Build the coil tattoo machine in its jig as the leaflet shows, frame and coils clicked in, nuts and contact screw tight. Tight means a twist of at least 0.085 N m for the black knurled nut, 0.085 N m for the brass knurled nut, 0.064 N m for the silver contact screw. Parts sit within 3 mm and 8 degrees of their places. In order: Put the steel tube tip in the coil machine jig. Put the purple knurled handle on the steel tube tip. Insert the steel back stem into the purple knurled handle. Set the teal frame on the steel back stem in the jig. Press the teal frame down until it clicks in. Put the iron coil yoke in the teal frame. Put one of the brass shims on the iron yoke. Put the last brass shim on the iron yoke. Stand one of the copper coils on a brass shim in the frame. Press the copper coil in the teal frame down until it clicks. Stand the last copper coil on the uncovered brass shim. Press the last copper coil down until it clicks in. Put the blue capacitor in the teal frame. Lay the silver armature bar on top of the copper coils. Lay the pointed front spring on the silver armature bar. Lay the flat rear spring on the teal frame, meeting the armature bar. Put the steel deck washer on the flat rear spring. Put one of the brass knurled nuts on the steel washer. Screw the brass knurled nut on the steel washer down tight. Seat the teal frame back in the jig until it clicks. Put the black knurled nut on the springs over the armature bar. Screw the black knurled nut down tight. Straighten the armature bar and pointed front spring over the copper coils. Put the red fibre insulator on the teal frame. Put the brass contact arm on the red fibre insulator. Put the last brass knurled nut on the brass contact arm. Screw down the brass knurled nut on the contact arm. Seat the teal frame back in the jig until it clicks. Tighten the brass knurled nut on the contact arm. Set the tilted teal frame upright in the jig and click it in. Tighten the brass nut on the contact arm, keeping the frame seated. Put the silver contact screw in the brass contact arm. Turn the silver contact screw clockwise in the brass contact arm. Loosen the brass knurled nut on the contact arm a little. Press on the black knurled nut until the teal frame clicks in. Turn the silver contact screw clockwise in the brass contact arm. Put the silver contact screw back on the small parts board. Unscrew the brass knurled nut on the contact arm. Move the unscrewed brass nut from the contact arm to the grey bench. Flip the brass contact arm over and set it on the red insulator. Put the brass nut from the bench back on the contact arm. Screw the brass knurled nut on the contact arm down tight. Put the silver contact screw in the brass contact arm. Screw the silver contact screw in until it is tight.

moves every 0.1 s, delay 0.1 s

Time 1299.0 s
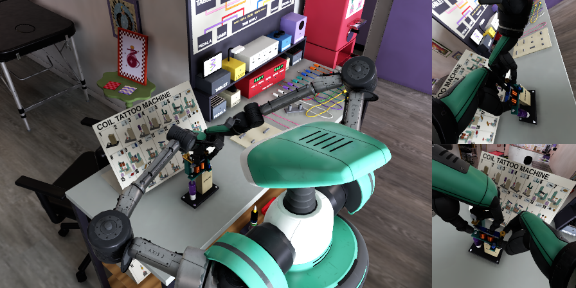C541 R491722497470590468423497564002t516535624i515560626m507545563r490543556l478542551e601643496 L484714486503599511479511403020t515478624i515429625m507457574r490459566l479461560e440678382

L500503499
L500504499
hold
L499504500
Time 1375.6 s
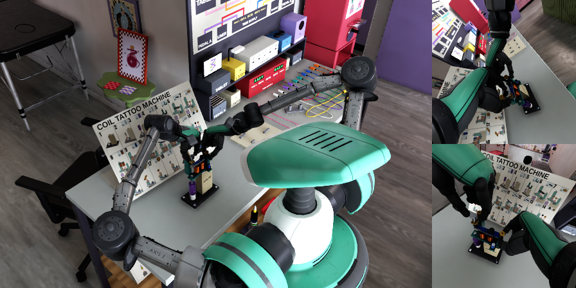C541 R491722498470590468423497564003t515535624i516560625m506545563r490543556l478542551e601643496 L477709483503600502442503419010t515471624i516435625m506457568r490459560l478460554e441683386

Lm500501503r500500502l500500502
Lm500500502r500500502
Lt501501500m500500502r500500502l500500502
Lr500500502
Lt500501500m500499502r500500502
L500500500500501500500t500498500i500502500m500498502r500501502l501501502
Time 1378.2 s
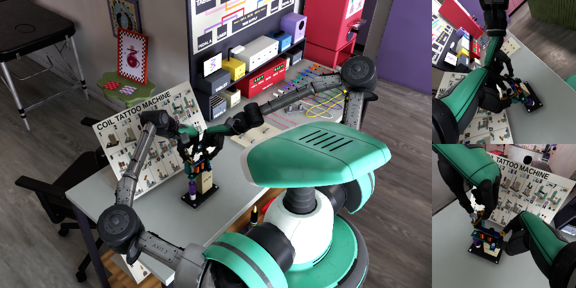C541 R491722498470590468423497564003t515535624i516560625m506545563r490543556l478542551e601643496 L475710485501600500432501426011t515472624i515435626m507456574r490460566l479461559e443683390

L500500500500502500500
L500500500500502500500
L500500500500502500500
L500500500501502500500
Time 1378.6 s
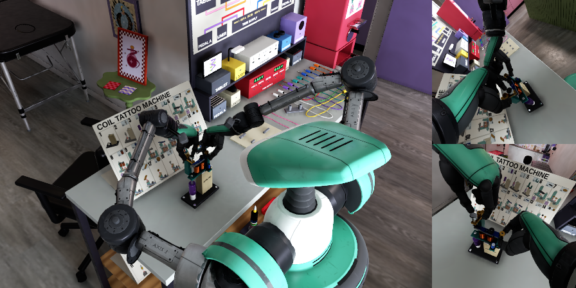C541 R491722498470590468423497564003t515535624i516560625m506545563r490543556l478542551e601643496 L475711486501600500430501429011t515472624i515435626m507456574r490460566l479461559e443683391

L500500500501502500500
L500500500500502499500
L500500500500502499500
L500500500500502500500
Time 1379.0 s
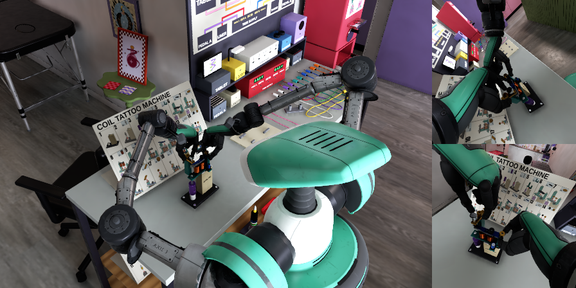C541 R491722498470590468423497564003t515535624i516560625m506545563r490543556l478542551e601643496 L474711486502600500428502430011t515472624i515435626m507456574r490460566l479461559e443684391

L500500500500502500500
L500500500500502500500
L500500500501502500500
L499500500501502500500
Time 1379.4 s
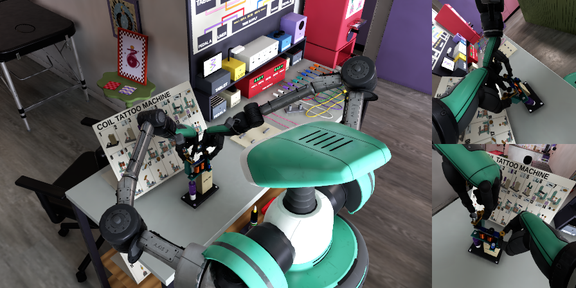C541 R491722498470590468423497564003t515535624i516560625m506545563r490543556l478542551e601643496 L474711486502600501426502432011t515472624i515435626m507456574r490460566l479461559e444684392

L499500500500502500500
L500500500500502500500
Rt502518494 L500500500500502500500
L500500500501502499500
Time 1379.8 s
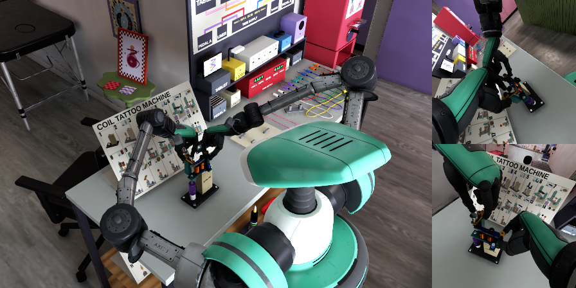C541 R491722498470590468423497564003t515535624i516560625m506545563r490543556l478542551e601643496 L474711486502600501424502435011t515472624i515435626m507456574r490460566l479461559e444685392

L500501500501502499500
L500501500500502500500
L500500500500502500500
L500500500500502500500
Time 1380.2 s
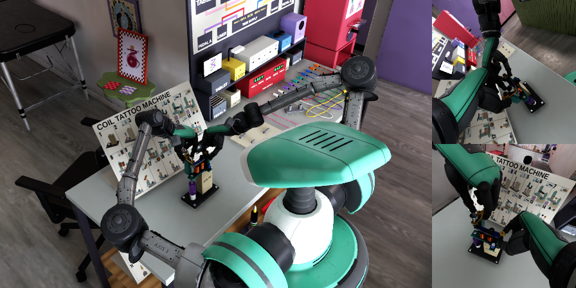C541 R491722498470590468423497564003t515535624i516560625m506545563r490543556l478542551e601643496 L474712486503600501423503437011t515472624i515435626m507456574r490460566l479461559e444686393

L500500500500503500500
L500500500500502500500
hold
hold
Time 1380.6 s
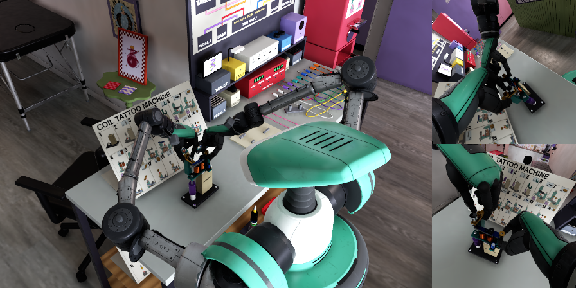C541 R491722498470590468423497564003t515535624i516560625m506545563r490543556l478542551e601643496 L474712487503600501421504439011t515472624i515435626m507456574r490460566l479461559e445686394

hold
Lt500494500i500507500
L500499500
Li501508499
Lt500495500i501503499
